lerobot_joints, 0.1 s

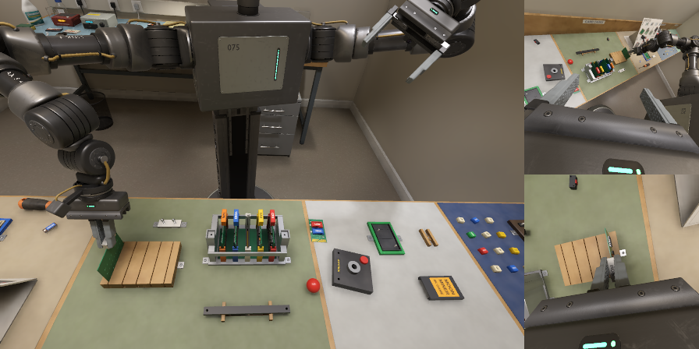R joints 113 65 -124 119 -64 -20 -25, 503 -448 102, 40 -10 -91, -25 -97 0, 11. L joints 108 57 -54 117 -70 33 -50, 452 198 471, 26 -77 -58, -79 -51 33, 110. Torso joints 740. Base. Camera 873 -222 639, -66 26 -71, 29 95 7
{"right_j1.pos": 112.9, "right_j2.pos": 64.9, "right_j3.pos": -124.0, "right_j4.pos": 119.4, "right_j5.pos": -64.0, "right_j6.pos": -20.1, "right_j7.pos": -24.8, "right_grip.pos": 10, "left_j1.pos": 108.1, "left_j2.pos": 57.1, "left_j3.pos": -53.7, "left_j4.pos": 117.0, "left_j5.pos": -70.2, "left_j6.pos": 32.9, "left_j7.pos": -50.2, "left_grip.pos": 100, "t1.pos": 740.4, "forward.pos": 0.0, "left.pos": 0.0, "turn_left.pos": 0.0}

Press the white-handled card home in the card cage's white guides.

{"right_j1.pos": 116.0, "right_j2.pos": 65.0, "right_j3.pos": -122.6, "right_j4.pos": 120.4, "right_j5.pos": -67.6, "right_j6.pos": -17.5, "right_j7.pos": -23.5, "right_grip.pos": 0, "left_j1.pos": 108.1, "left_j2.pos": 57.2, "left_j3.pos": -53.6, "left_j4.pos": 117.1, "left_j5.pos": -70.2, "left_j6.pos": 33.0, "left_j7.pos": -50.2, "left_grip.pos": 100, "t1.pos": 740.5, "forward.pos": 0.1, "left.pos": 0.0, "turn_left.pos": 0.0}
